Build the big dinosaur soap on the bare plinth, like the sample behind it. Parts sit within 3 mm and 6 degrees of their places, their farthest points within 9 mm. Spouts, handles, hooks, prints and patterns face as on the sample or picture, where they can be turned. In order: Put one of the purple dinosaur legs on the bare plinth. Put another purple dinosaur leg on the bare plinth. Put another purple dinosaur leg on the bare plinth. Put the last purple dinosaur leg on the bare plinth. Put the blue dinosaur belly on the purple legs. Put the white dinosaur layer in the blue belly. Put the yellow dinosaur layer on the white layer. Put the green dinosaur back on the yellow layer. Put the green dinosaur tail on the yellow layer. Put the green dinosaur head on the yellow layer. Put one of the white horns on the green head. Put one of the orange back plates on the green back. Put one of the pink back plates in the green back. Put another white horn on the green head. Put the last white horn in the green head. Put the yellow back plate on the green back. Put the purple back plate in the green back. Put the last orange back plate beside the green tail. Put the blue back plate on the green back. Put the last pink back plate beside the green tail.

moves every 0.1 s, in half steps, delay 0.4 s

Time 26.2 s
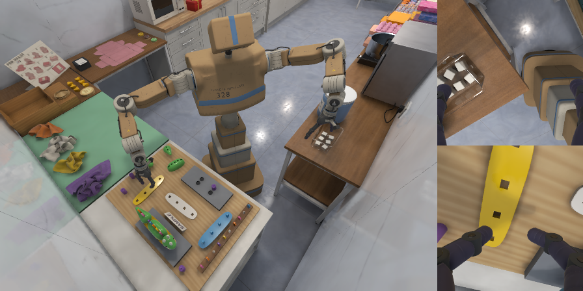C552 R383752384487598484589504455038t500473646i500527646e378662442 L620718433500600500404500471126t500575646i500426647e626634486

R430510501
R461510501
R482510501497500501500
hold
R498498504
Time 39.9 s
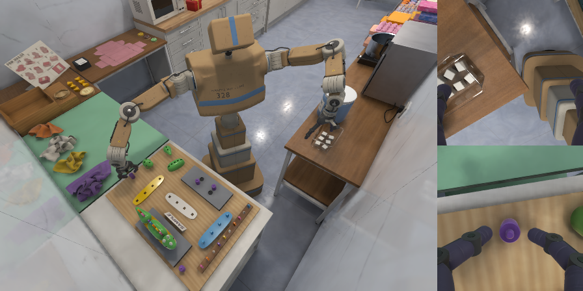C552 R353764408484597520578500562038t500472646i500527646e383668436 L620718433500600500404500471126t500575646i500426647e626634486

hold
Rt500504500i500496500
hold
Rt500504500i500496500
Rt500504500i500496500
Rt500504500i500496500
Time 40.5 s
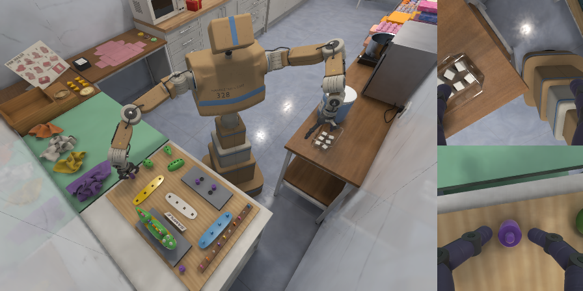C552 R353766408484597520578500562038t500472646i500527646e384671436 L620718433500600500404500471126t500575646i500426647e626634486

Rt500504500i500496500
Rt500504500i500496500
Rt500504500i500496500
Rt500502499i500496499
Rt500508497i500487495
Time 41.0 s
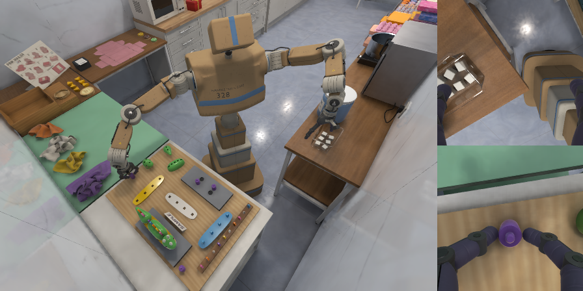C552 R353766408484597520578500562025t500479646i500521646e384671436 L620718433500600500404500471126t500575646i500426647e626634486

Rt500513494i500479491
Rt500515494i500477490
Rt500515494
hold
hold
R501478503
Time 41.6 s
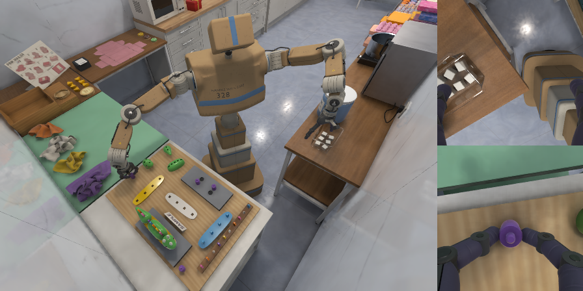C552 R353766408484597520578500562019t500482645i500518646e384671436 L620718433500600500404500471126t500575646i500426647e626634486

R501460503
R505440504
R514428504
R537428500502494501500
R564438498502486501500
R592454497500474500500
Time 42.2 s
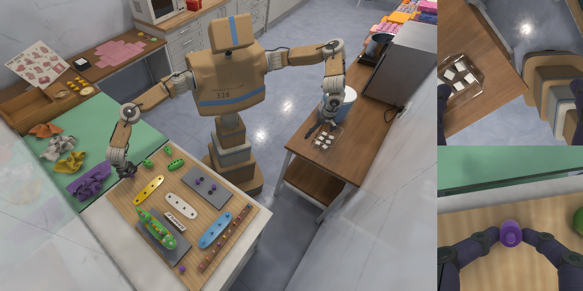C552 R352763408484597520578500562019t500482645i500518646e383669437 L620718433500600500404500471126t500575646i500426647e626634486

R612470496500464500500
R621484496502456501500
R623492495503450499500e529472467
R623494495501448498500
R623494495501448498500
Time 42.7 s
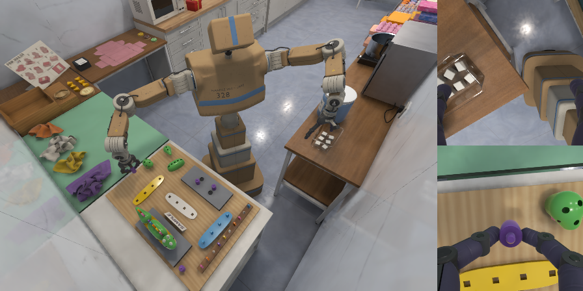C552 R364748407482597518572501570019t500482645i500518646e378660443 L620718433500600500404500471126t500575646i500426647e626634486

R621496496503448499500
R623496495503448497500
R621494496502450496500
R623494495501448498500
R621496496501448498500e590484449
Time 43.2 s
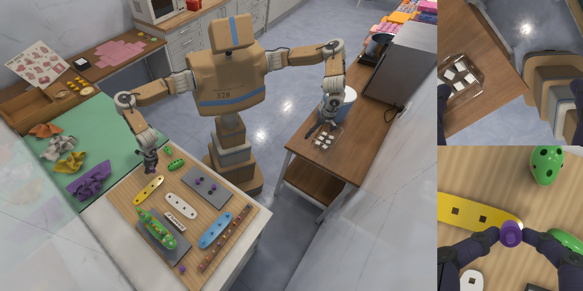C552 R395745404475596508535501594019t500482645i500518646e385654435 L620718433500600500404500471126t500575646i500426647e626634486

R619498495501450498500
R622500494501450498500
R615508494501452498500
R602524494501462498500
R581542497501474498500
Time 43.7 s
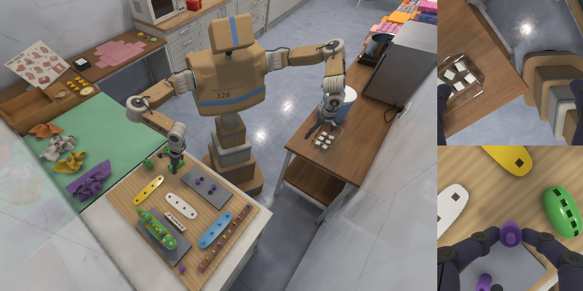C552 R427745402474596497489500599019t500482645i500518646e404649421 L620718433500600500404500471126t500575646i500426647e626634486

R555552499499486497500
R530552500499492497500
R510536502
R501522503
R497508501
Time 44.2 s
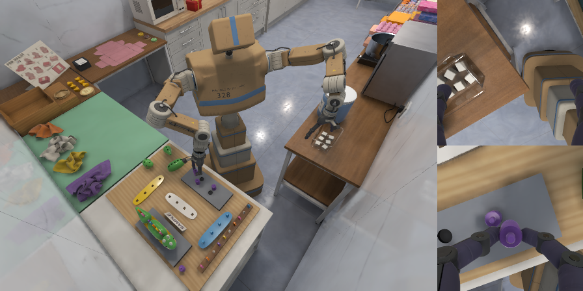C552 R455750400477597489453499588019t500482645i500518646e429652413 L621718433500600500404500471126t500575646i500426647e626634486

hold
hold
hold
hold
hold
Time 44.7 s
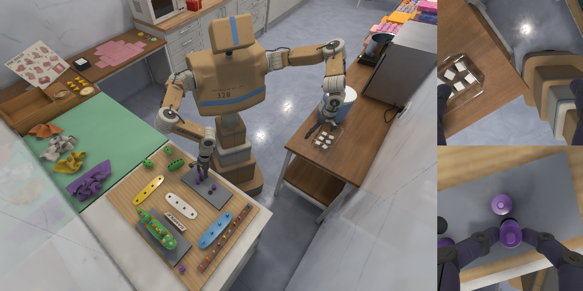C552 R459759399478597488450500587019t500482645i500518646e433658412 L620718433500600500404500471126t500575646i500426647e626634486

R495498502
hold
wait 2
R499500502
R501504503
R500506504499500502500
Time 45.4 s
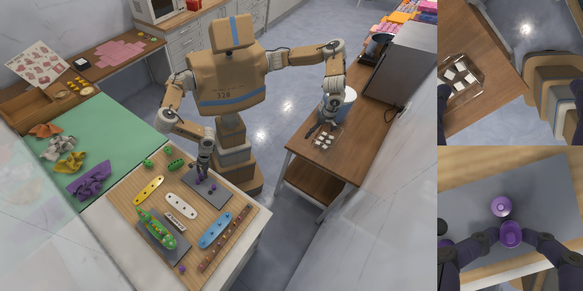C552 R459759399478597487450500587019t500482645i500518646e433658412 L620718433500600500404500471126t500575646i500426647e626634486

R498508504e513504499
R499508502e510502498
R499506502
R499506502498500499500
R499506502
R499506502
